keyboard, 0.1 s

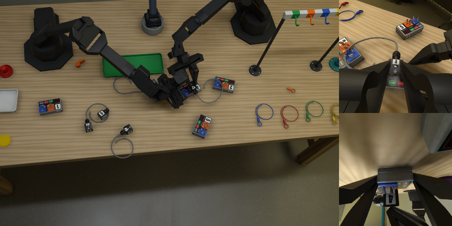R 149 1391 704, 63 70 34, -47 -1 88, 54. L 185 1342 718, 36 73 -58, -85 1 -52, 17. Camera 1412, 6 92 40, 100 -7 0

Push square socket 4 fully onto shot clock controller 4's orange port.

R> x4 L> x1
